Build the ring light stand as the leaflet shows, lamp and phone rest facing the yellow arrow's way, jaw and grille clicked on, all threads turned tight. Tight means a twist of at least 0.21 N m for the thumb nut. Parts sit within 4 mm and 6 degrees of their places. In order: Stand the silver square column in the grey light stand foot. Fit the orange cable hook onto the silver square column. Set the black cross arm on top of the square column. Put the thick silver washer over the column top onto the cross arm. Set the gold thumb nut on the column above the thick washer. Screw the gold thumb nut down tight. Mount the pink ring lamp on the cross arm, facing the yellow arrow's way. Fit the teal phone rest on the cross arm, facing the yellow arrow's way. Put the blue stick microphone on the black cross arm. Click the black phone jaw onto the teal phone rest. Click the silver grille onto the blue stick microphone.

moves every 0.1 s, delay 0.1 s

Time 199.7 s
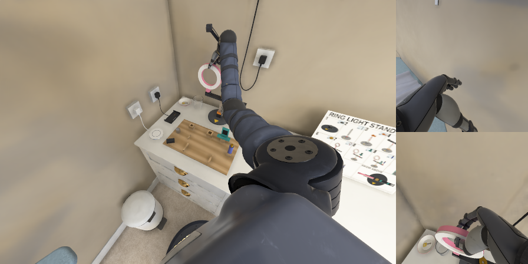C550 R522584452454586524550502587016t515530624i524561625m506561625r490542556l478542551e536584350 L346569220465561571589500545096t515512623i521394624m504394625r487393622l472396602e421540125 E458549

hold
hold
R501500499t502519494i499490497
Rt501509498i499495499m500496498
Rt500499500i499500500m500501500
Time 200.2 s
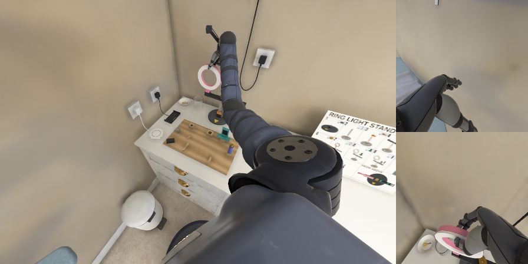C550 R522585452454586524550502587016t515530624i524561625m506561625r490542556l478542551e536584350 L346569220465561571589500545096t515512623i521394624m504394625r487393622l472396602e421540125 E458549

Rt500498500i500502500m500502500
Rt500498500i500503500m500503500
Rt500497500i500504500m500504500
R500500500t500493500i500508500m500508500r500499502l500499502
